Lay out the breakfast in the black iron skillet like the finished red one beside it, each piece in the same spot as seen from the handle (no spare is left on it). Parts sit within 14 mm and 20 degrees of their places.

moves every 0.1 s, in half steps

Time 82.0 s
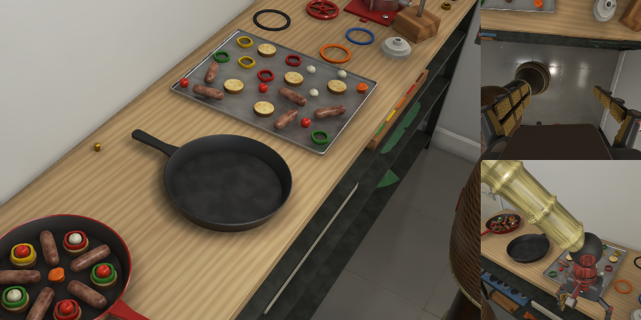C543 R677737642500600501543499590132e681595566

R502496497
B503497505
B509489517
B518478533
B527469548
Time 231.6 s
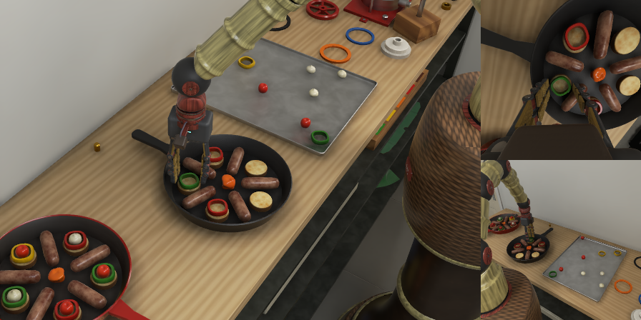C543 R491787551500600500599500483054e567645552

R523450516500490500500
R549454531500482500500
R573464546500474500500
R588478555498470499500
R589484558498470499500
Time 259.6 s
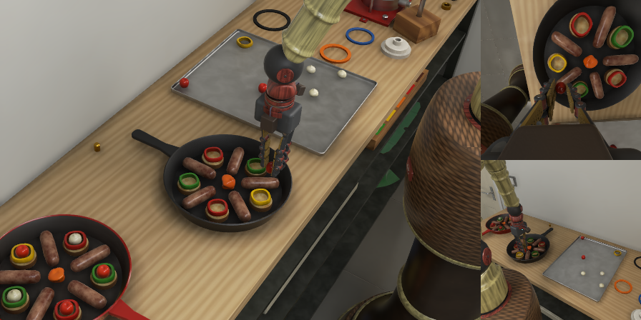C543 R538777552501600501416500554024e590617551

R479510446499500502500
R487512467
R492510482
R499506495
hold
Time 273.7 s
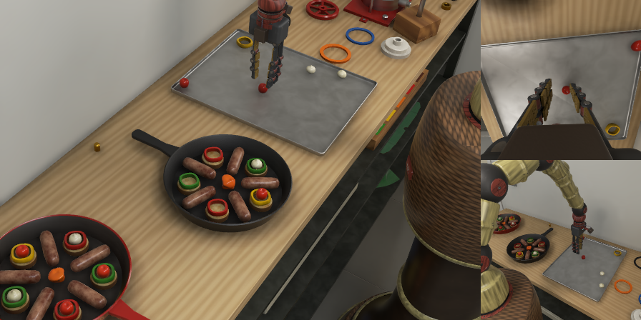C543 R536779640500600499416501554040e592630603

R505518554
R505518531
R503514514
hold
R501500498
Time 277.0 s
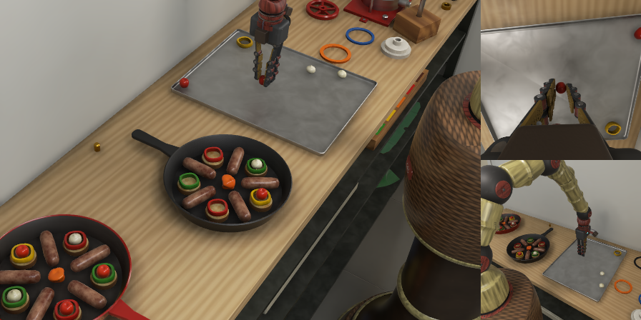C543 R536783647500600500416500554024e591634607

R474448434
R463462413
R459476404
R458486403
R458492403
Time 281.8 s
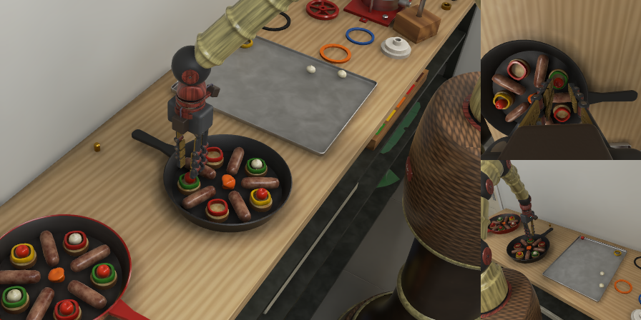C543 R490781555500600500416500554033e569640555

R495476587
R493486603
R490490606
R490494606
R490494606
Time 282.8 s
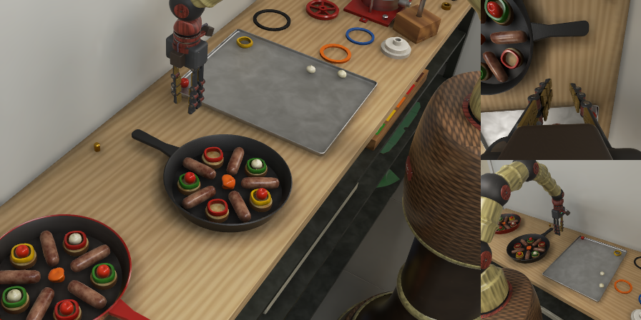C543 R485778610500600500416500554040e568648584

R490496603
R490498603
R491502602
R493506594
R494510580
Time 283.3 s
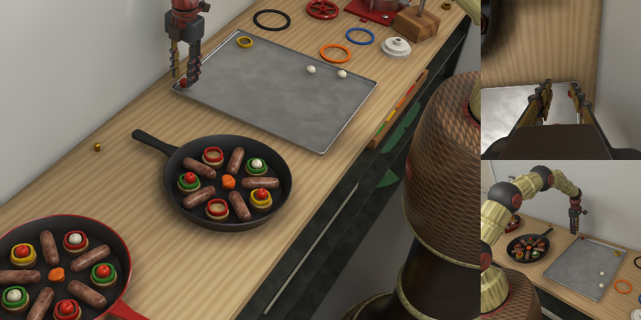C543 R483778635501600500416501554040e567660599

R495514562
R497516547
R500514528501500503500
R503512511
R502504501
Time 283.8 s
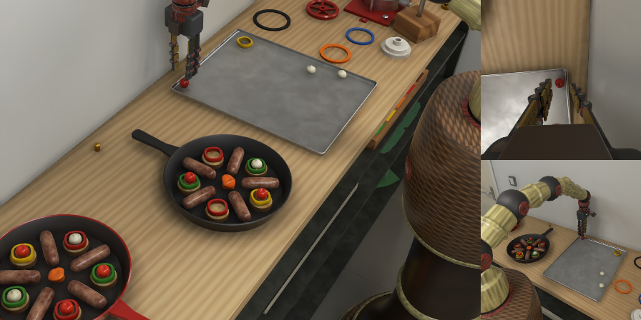C543 R481783649500600500416500554040e567670605

hold
hold
R504496498
hold
hold
R505496496
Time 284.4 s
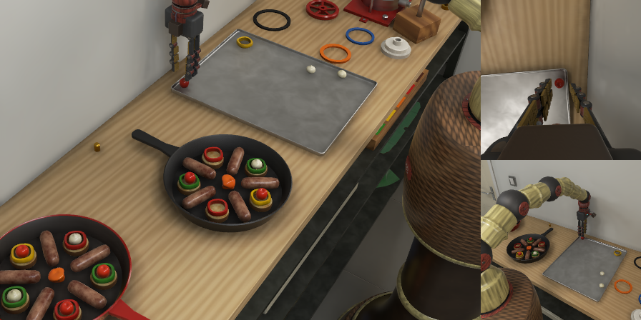C543 R481784650500600500416500554040e567670605

R504494493
R504494493
hold
hold
hold
R507504497
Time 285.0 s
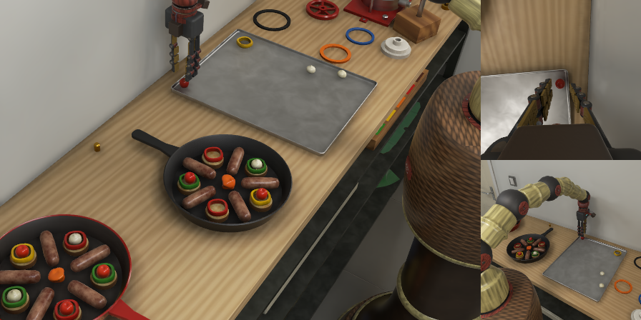C543 R482784649499600500416500554040e567670605

R508512498
R508524498
R505530496
R505526496
R502512497500500500480
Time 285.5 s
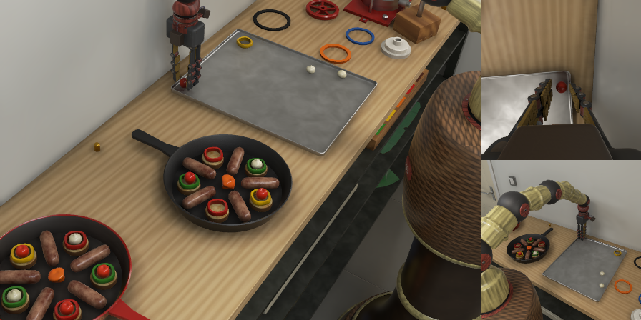C543 R482791649500600500416500554040e567674605

R504502498
R504500498
hold
R504496498
hold
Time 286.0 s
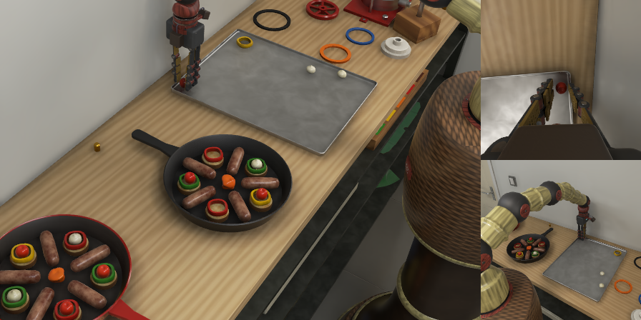C543 R482792649500600500416500554030e567676605

hold
hold
hold
R504484498
R504470498
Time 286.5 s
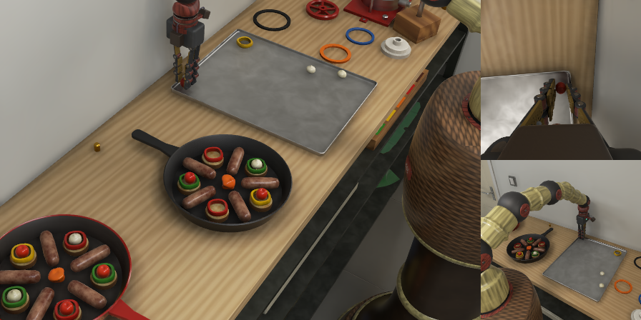C543 R483792649500600500416500554024e567675605

R504450493
R509438482
R517436452
R528446421
R534464399501500498500
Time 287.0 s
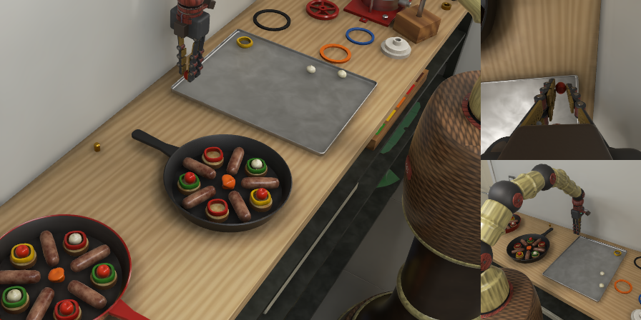C543 R486777637499600500416499554024e569657600

R534476392
R535488390
R536492393
R537496394
R536496393
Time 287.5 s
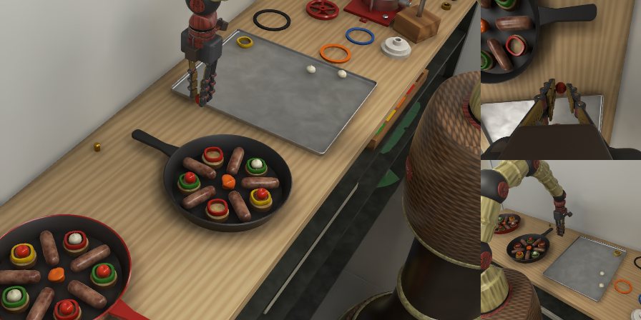C543 R495776608500600501416499554024e573640585

R537496391
R537498391
R533502398
R530504411
R527506428
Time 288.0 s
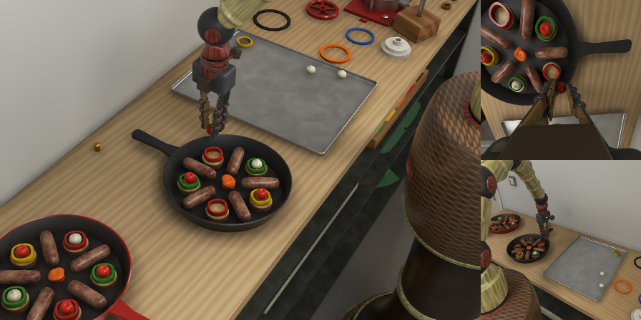C543 R502777583500600501416500554024e575632570

R518508446
R513512466
R507510481
hold
R504498500
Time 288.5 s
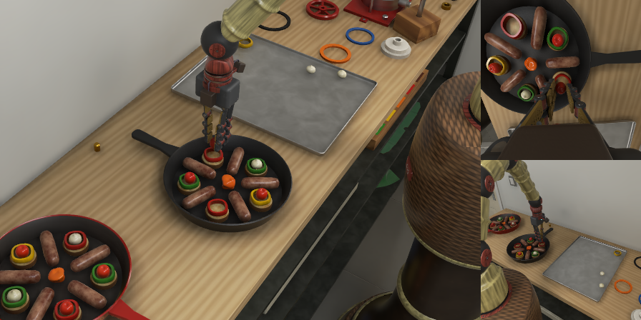C543 R505780574500600500416500554024e575632565

R503496502
hold
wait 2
R501496503
R500498504
hold
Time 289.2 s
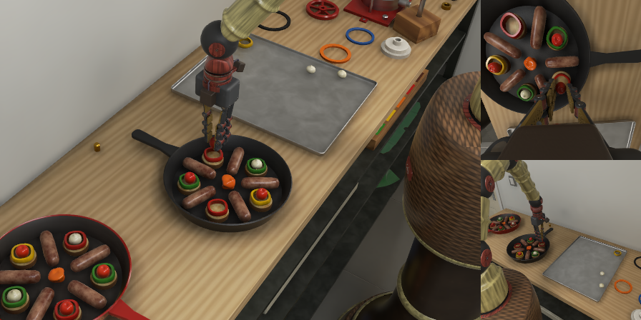C543 R504780575500600500416500554024e575632566

hold
hold
hold
R502504501
R501512503
R501524503
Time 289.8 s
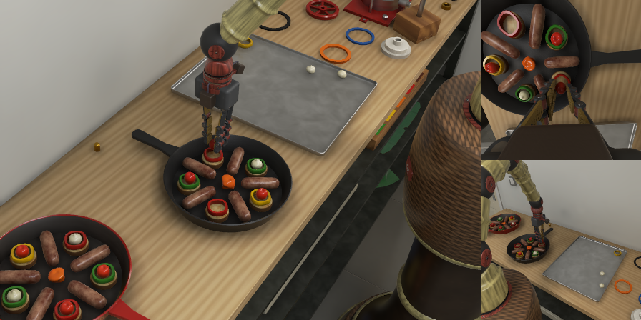C543 R504782575500600500416500554024e574634566

R501530503
R502524501
R503514502502500501510
R502504501502500501509
hold
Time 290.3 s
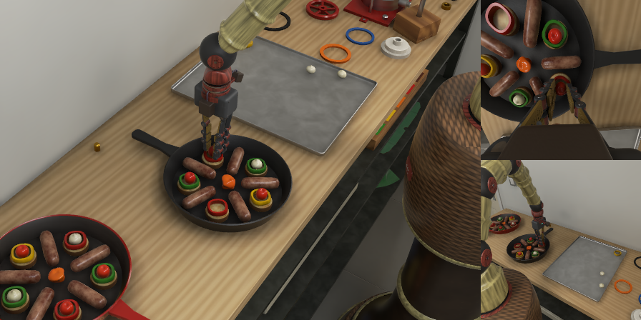C543 R504787575500600501416500554024e572638566

hold
hold
hold
hold
R503488502
R505476503499500502507
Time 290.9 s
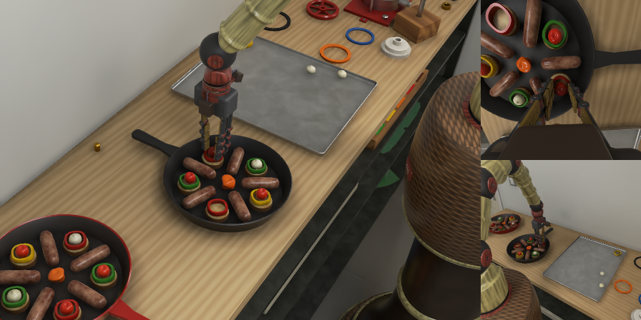C543 R504787575500600501416500554033e572638566

R509462512
R520458526
R535464551
R550476572
R558484586
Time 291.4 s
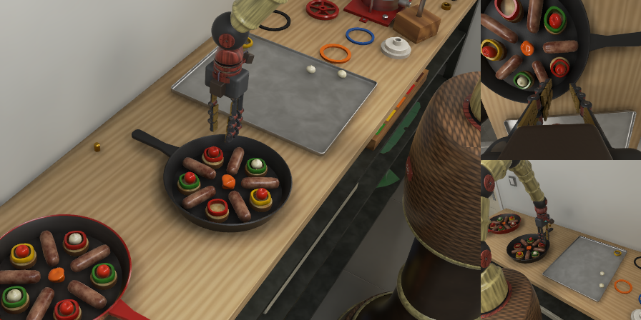C543 R511779585499600500416499554040e579629572

R561488590
R561494590
R560496587
R560496587
R560496587501500498500
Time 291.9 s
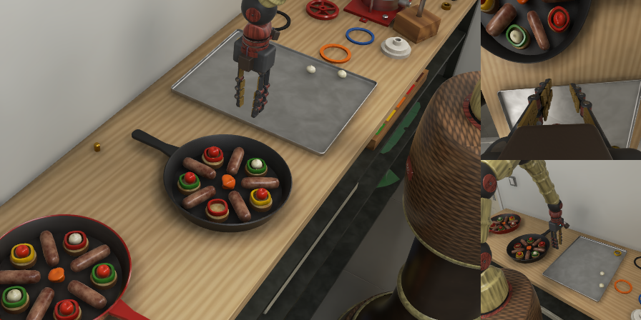C543 R527777609499600500416499554040e587625585

R560498587
R560496587
R560496587
R561498585
R561498585
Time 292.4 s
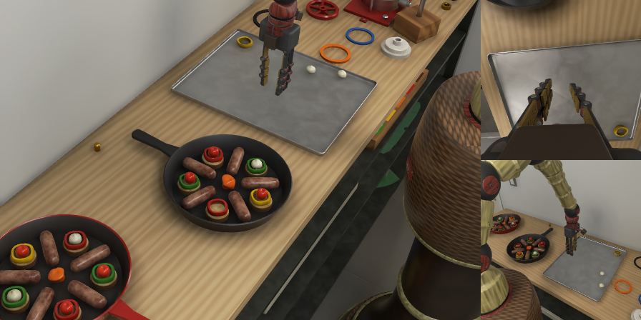C543 R541777631499600500416500554040e596624599

R561496585
R558496586
R558498586
R559500584
R559502584
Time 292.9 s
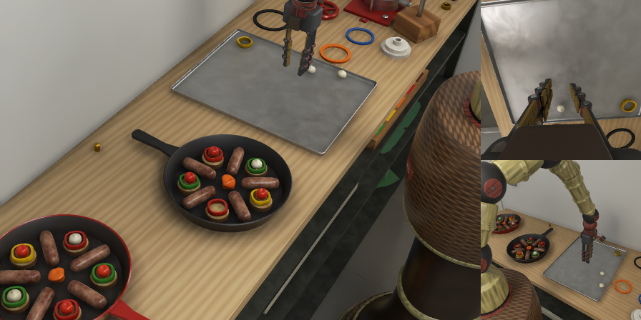C543 R559778657500600500416500554040e605625612

R553504578
R548508568
R538514553
R529516538
R518516520
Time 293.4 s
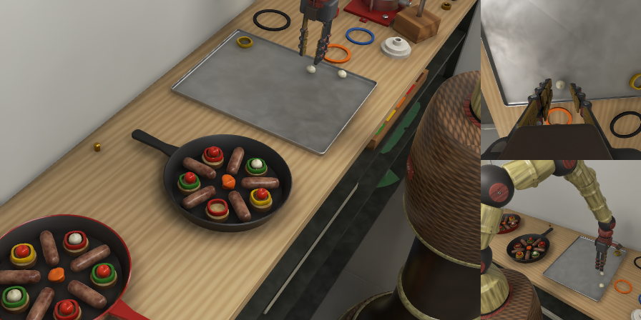C543 R571782674500600500416500554040e611630623

R508512510
R504508500
hold
hold
hold
hold
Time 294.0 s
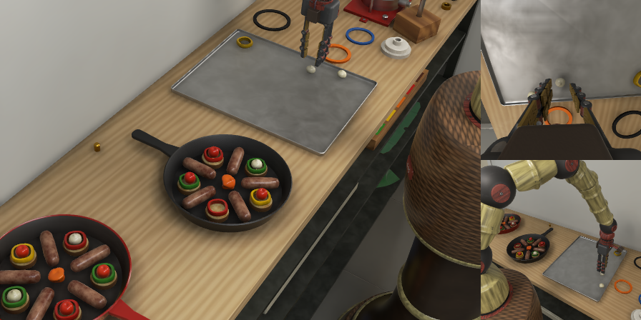C543 R572784675500600500416500554040e611632624

hold
R502496497
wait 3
R504504498
R504514498
R504526498
R504532498
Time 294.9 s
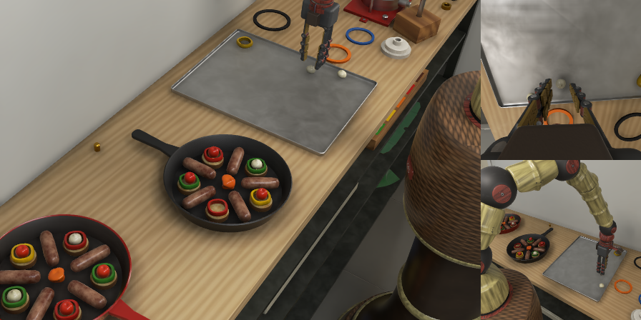C543 R572787675500600500416500554040e610634625

R504528498
R501514498499500502482
R501504498
R502500497
R502498497
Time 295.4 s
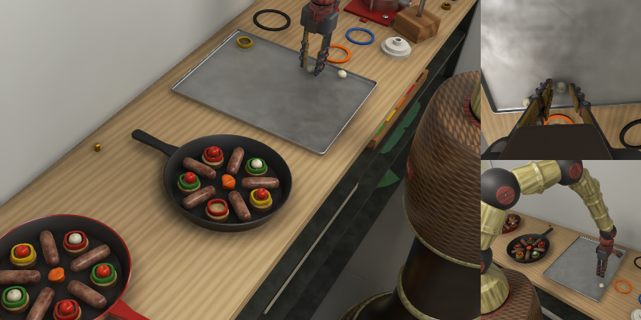C543 R572792675500600499416500554037e609638627

hold
hold
hold
R503496499500500500496
hold
hold
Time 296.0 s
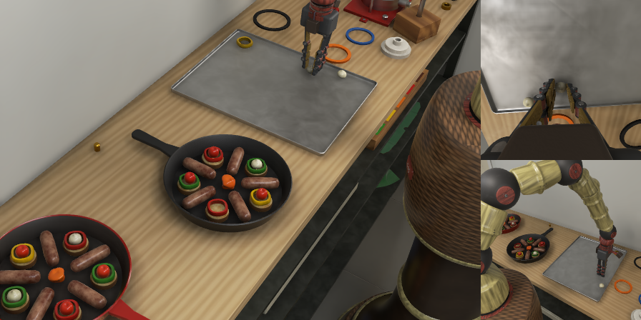C543 R572792675500600499416500554025e609638627

hold
R502486497
R502474497
R500454496
R497440486
R482438459
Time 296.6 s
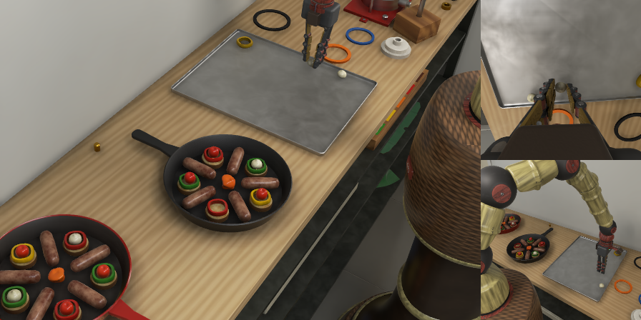C543 R572786675500600500416500554025e611631623

R473448428
R464464409501500498500
R459476401
R458488398
R459492401
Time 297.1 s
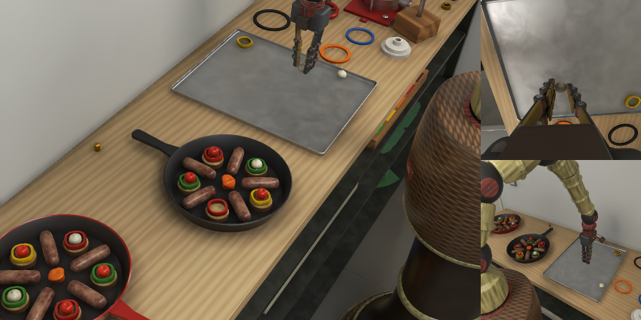C543 R561776651501600501416500554025e606622609

R459496401
R460496399
R459498397
R459498397
R458496398
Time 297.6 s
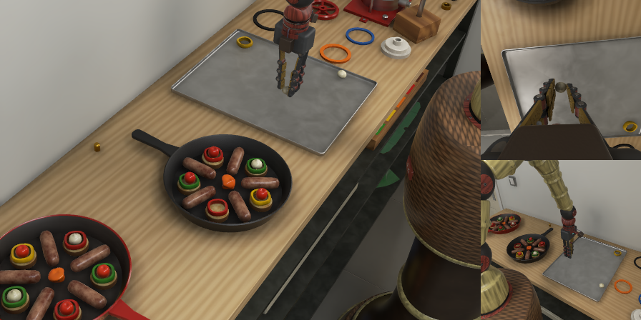C543 R551776627501600501416500554025e599619594

R457496400
R458498398
R460498399
R460498399
R458498398
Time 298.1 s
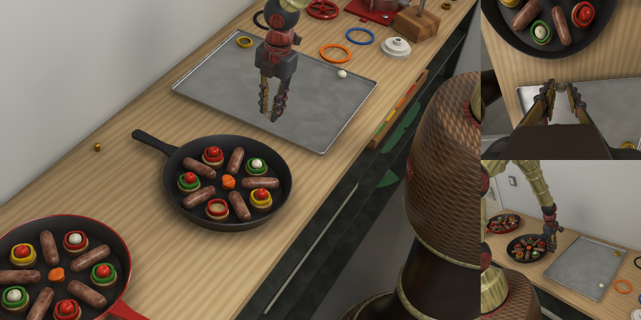C543 R538776600500600501416500554025e592619579

R458498398
R457498400
R456496402
R457496400
R457498400
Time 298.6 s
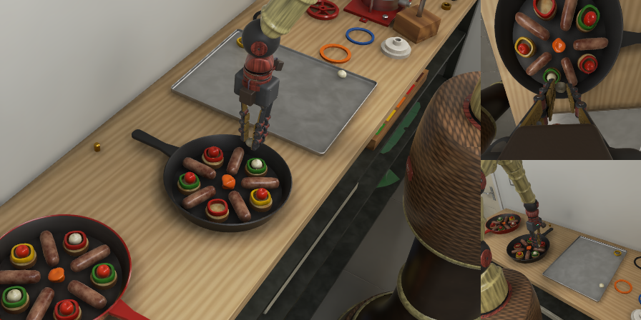C543 R525776570500600501416500554025e586621563

R456498402
R456498402
R458500403
R461502409
R465504421499500502500
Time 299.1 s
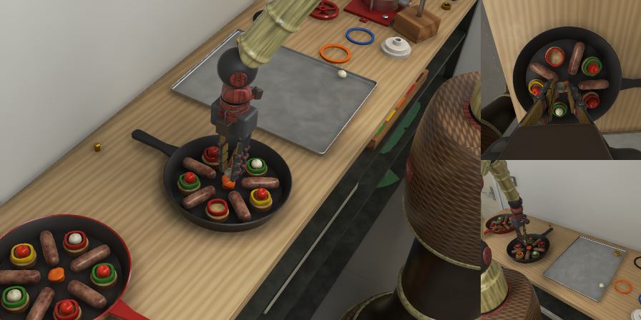C543 R514776546500600500416500554025e580626548

R472508437
R479508453
R488508470
R495508485
R500504496
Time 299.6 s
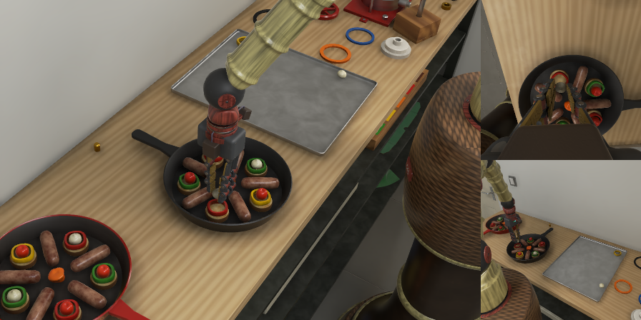C543 R508779532500600500416500554025e577631542

R502500501
hold
hold
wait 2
R501496505
hold
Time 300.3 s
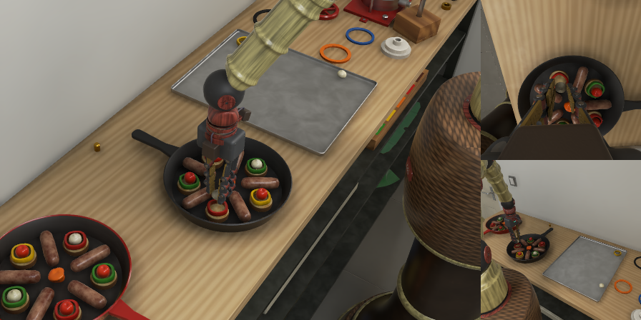C543 R507780532500600500416500554025e576631542

hold
hold
R504504498
R505512496
R505524496
R503528499
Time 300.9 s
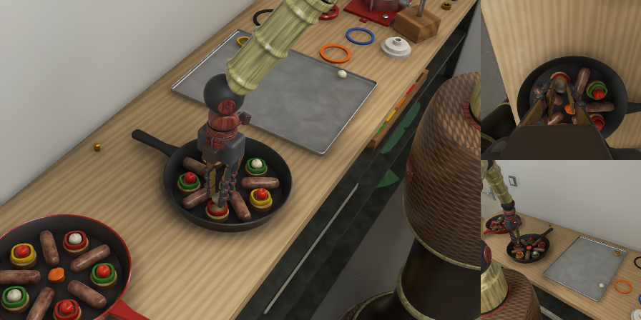C543 R508782531500600500416500554025e575634541

R503524502
R503514502500500500510
R503502502500500500507
hold
R502496501
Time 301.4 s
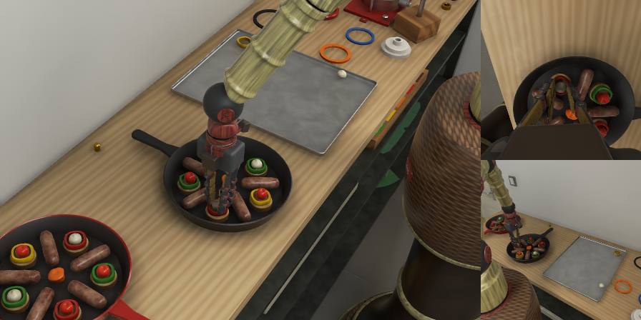C543 R508787531500600500416500554025e574636541

hold
hold
R501494503
R502486504
R503474502500500500540
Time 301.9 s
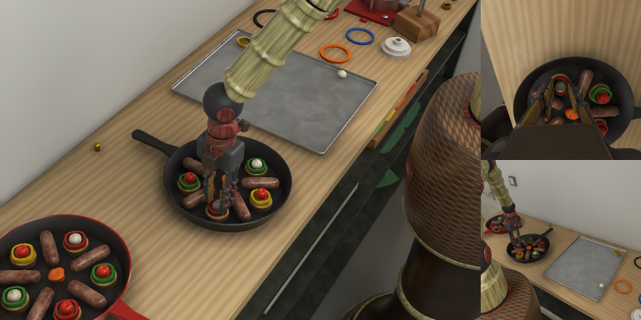C543 R508787531500600500416500554033e574636541

R503456502500500500540
R502436501500500500540
R502416504500500500540
R503402507500500500540
R508396518500500500540
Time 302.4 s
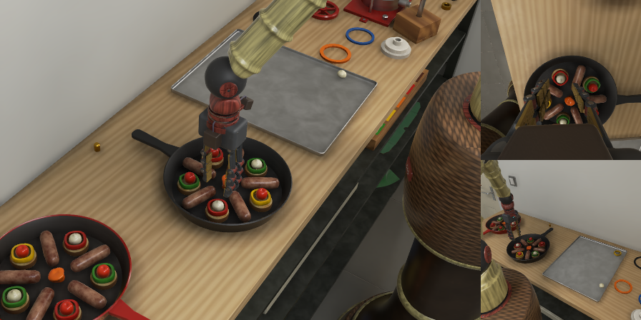C543 R508769531500600500416500554055e581624542

R509396531500500500540
R514404548498500499540
R519416562499500497540
R524434582501500498540
R526452593501500498540
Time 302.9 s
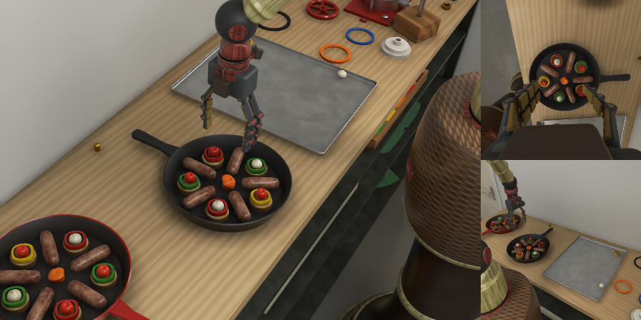C543 R511747543500600500416500554095e593609550

R530470599501500498532
R530482602
R533492606500500500500
R531496604
R533498606
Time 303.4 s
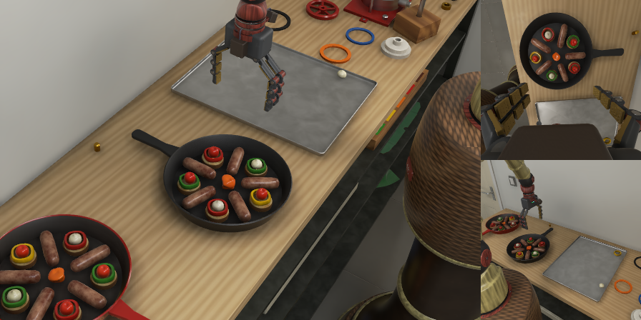C543 R519742569499600499416500554132e600604563

R530498602
R528498594
R527498584
R523498567
R519498551
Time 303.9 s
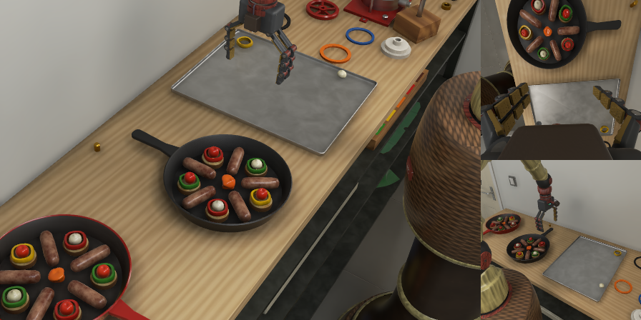C543 R527742596500600499416500554132e603603573

R513498533
R508498518
R505498508
hold
hold
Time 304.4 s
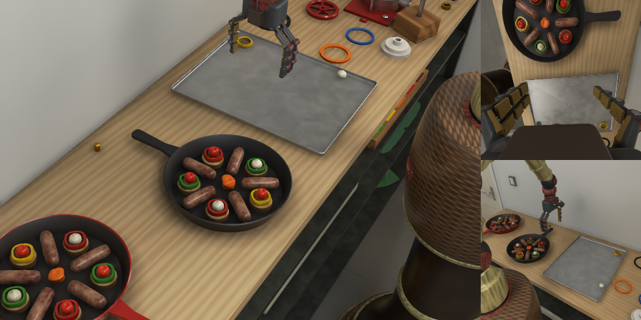C543 R529742601500600500416500554132e603604575

R501496498
hold
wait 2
R502496497
hold
hold
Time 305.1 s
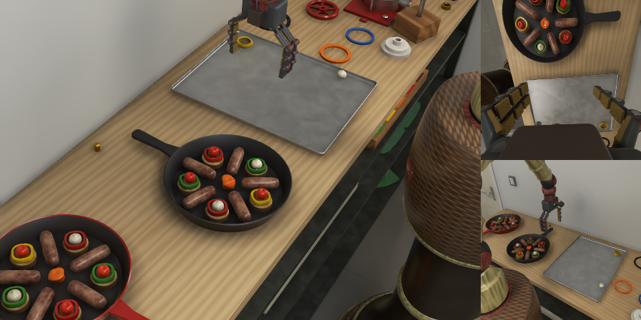C543 R528742601500600500416500554132e603604575

hold
hold
hold
hold
hold
